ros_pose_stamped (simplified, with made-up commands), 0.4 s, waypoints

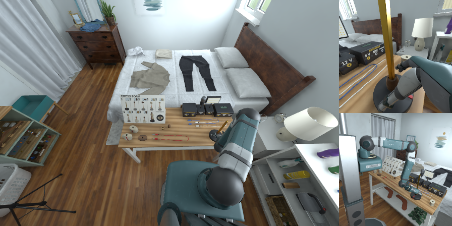R 512 -205 57, 65 22 -73, 33 -94 0, 96, tips 15 -12 123, 21 104 125, 4 106 125. Base. Head 7 55. Camera 12 182 1019, 58 7 -81, 12 -99 0
pose: {position: {x: 0.5123, y: -0.2049, z: 0.0572}, orientation: {x: -0.917, y: -0.156, z: -0.363, w: 0.060}}
gripper: {position: 0.0960}
thumb: {thumb_x: 0.0149, thumb_y: -0.0118, thumb_z: 0.1231}
index: {index_x: 0.0214, index_y: 0.1044, index_z: 0.1247}
middle: {middle_x: 0.0038, middle_y: 0.1064, middle_z: 0.1252}
base: {forward: 0.0000, left: 0.0000, turn_left: 0.000}
head: {pan: 0.122, tilt: 0.952}

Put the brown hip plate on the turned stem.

pose: {position: {x: 0.4932, y: -0.2111, z: 0.0776}, orientation: {x: -0.919, y: -0.143, z: -0.363, w: 0.055}}
thumb: {thumb_x: 0.0150, thumb_y: -0.0115, thumb_z: 0.1234}
index: {index_x: 0.0214, index_y: 0.1063, index_z: 0.1246}
middle: {middle_x: 0.0039, middle_y: 0.1060, middle_z: 0.1257}
base: {forward: -0.0001, left: 0.0000, turn_left: 0.000}
